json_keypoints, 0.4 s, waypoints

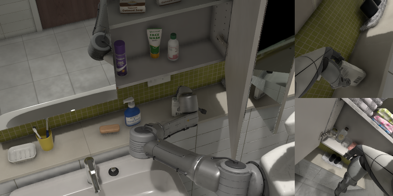R 575 -239 1403, 0 0 -100, 100 0 0, 104, tips 9 -10 133, 25 112 135, 7 113 135, -11 113 131. L 772 175 1004, 33 20 -92, -87 44 -22, 49, tips 13 -18 134, 25 -83 136, 6 -83 135, -11 -84 132. Camera -566 645 2489, 68 -16 -71, -25 -97 -3
{"right": {"points": [575.1, -239.1, 1523.3, 513.1, -239.1, 1403.4, 636.8, -239.0, 1403.2], "thumb": [8.8, -9.9, 133.1], "index": [24.9, 112.2, 134.9], "middle": [6.5, 112.7, 135.4], "ring": [-11.4, 113.1, 131.4]}, "left": {"points": [731.8, 151.5, 1115.1, 741.8, 190.1, 996.9, 801.3, 159.7, 1011.9], "thumb": [13.3, -18.1, 134.0], "index": [25.0, -82.8, 135.6], "middle": [6.3, -82.9, 135.5], "ring": [-11.2, -83.6, 131.5]}}

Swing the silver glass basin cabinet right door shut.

{"right": {"points": [574.9, -239.0, 1523.3, 513.0, -239.1, 1403.4, 636.7, -239.0, 1403.3]}, "left": {"points": [728.1, 141.6, 1144.4, 735.1, 181.8, 1025.4, 800.6, 148.3, 1041.8], "thumb": [12.2, -13.6, 134.0], "index": [25.0, -87.4, 135.6], "middle": [6.3, -87.6, 135.5], "ring": [-11.2, -88.3, 131.5]}}
